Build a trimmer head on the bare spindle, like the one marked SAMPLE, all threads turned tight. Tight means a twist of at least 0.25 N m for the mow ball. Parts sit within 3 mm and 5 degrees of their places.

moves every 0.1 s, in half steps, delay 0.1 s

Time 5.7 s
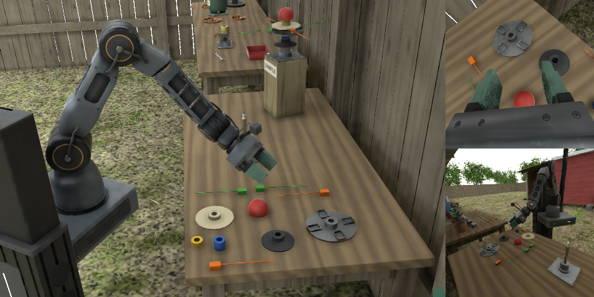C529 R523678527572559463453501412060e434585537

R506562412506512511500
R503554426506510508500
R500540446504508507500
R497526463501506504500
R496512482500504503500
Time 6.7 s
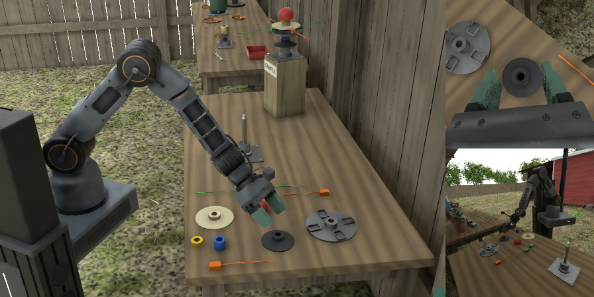C529 R524693506561567458444500417060e443592529

R507516499
R514530497500500500497
R518542496
R516544496
R511538497
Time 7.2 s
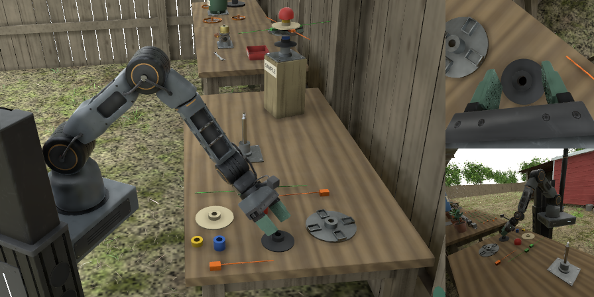C529 R528702506561567458444500417059e449599528

R506528497500500500490
R501522499
R500514500
R500506500
hold
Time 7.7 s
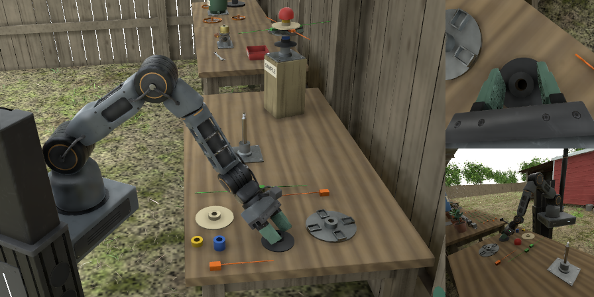C529 R529707505561567458444500417049e452603528

R500500500
R500500500500500500460
R500500500500500500460
R500500500500500500460
hold
R500500500500500500460
R500500500500500500464
hold
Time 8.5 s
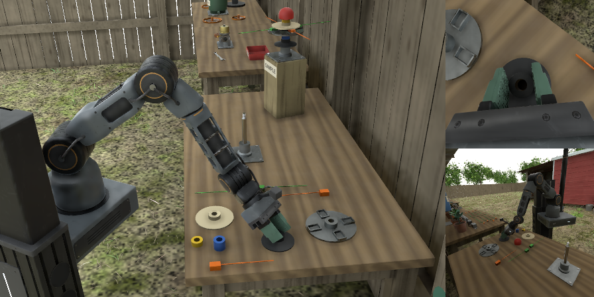C529 R529707505561567458444500417035e452603528

hold
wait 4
R500484500
R501464501
R500444506500498500500
R503436514500496500500
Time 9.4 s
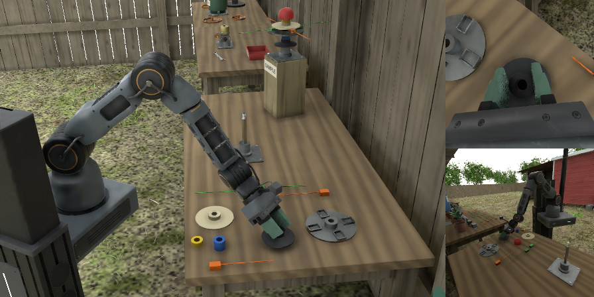C529 R529700506562567459444500417035e449598528

R507438535501490501500
R511446562500484503500
R511454591499478504500
R511460607500472506500
R507464615501468504500
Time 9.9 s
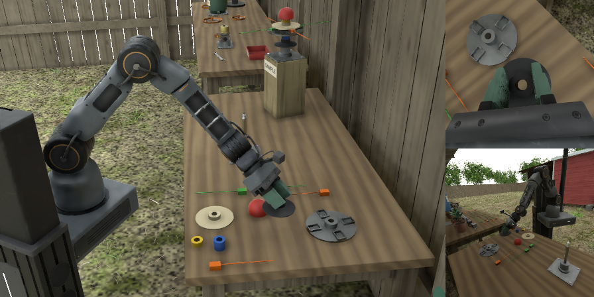C529 R531685527566569471462498408035e441590535

R504464615500468503500
R499464615500468503500
R494464616501468501500
R490462615503468500500
R486460613503468500500
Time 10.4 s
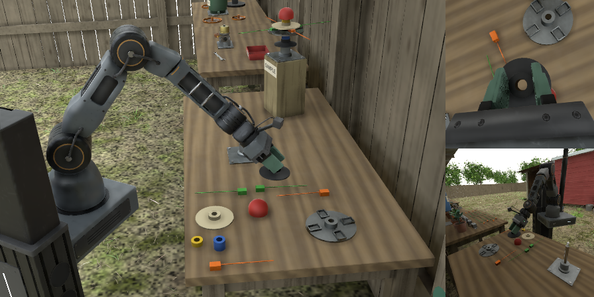C529 R530676555570570490487498401035e434586543

R480460613501468499500
R476460612503468497500
R470460609503466497500
R469458605503468497500
R469464591503472497500
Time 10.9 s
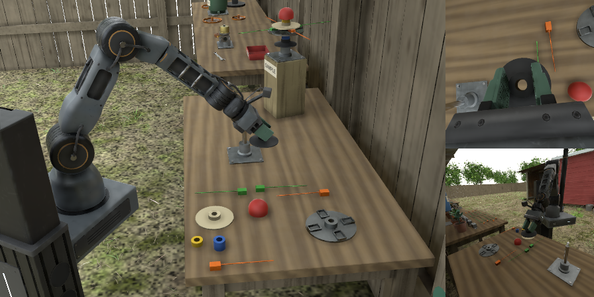C529 R522664588571569514520500402035e426582549

R472468576501476496500
R477476557501482496500
R484482538503488497500
R493492518
R499498504500498500500
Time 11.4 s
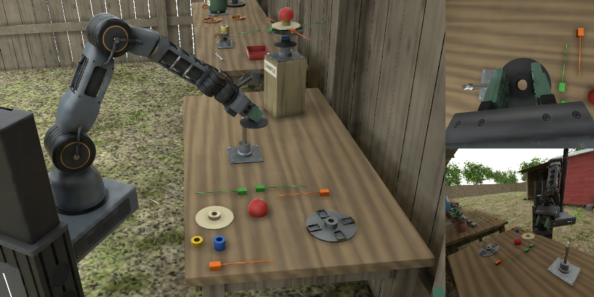C529 R517660599571567524531500405035e422581550

hold
hold
R497500514
R493500533
R489502551
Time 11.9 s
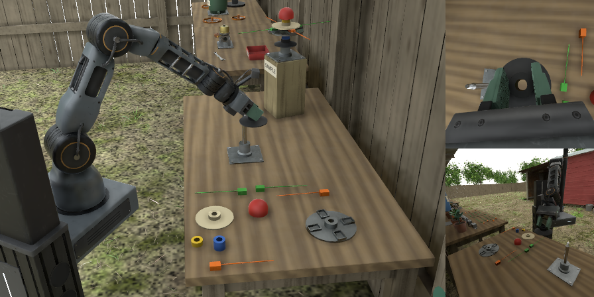C529 R517660602571567523532500405035e422581552

R486502562
R484500569
R483500571
R484504569
R486508565
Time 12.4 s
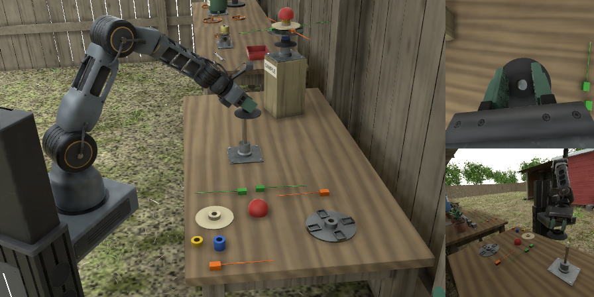C529 R513660620571567523531500405035e423585560

R489514551
R492518534
R496522518
R499522507
R499520501
